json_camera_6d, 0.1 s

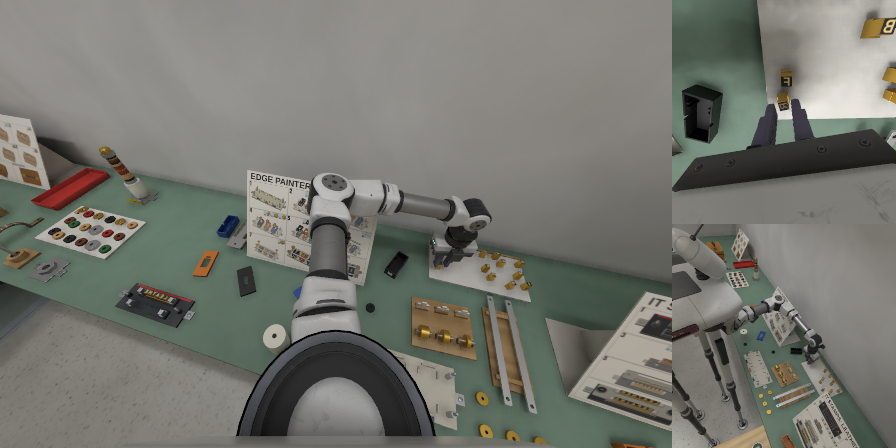R 340 125 724, 1 66 75, 100 5 -5, 21. Base. Head 0 49. Camera 676, 0 -66 -75
{"arm": {"position": [0.340, 0.125, 0.724], "rotation": [0.072, -0.750, 0.658, 0.997, 0.050, -0.053], "gripper": 0.021}, "base": [0.000, 0.000, 0.000], "head": [0.000, 0.852]}

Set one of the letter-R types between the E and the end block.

{"arm": {"position": [0.340, 0.125, 0.724], "rotation": [0.072, -0.750, 0.658, 0.997, 0.050, -0.053], "gripper": 0.000}, "base": [0.000, 0.000, 0.000], "head": [-0.001, 0.851]}
